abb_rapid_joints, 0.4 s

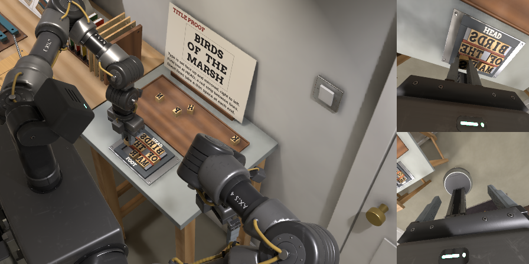R joints 132 31 -89 137 -77 41 -159, 343 -177 1260, 0 0 -100, 0 -100 0, 110. L joints 90 56 -121 126 -64 -17 -3, 368 361 917, 0 0 -100, 36 -93 0, 19. Torso joints 834. Camera -18 -676 2347, 33 52 -79, 86 -51 1
T_ROB_R: MoveAbsJ [131.6,30.9,-88.7,136.8,-76.9,40.5,-158.7], vmax, fine, tool0;
T_ROB_R: g_MoveTo 110.0;
T_ROB_L: MoveAbsJ [90.3,56.2,-120.9,125.9,-64.5,-17.4,-3.2], vmax, fine, tool0;
T_ROB_L: g_MoveTo 18.9;
Set_torso [834.4];

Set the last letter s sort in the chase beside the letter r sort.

T_ROB_R: MoveAbsJ [131.8,31.0,-88.6,136.8,-77.0,40.7,-158.9], vmax, fine, tool0;
T_ROB_L: MoveAbsJ [89.0,56.5,-121.2,127.7,-64.0,-19.7,-9.7], vmax, fine, tool0;
T_ROB_L: g_MoveTo 0.0;
Set_torso [832.7];
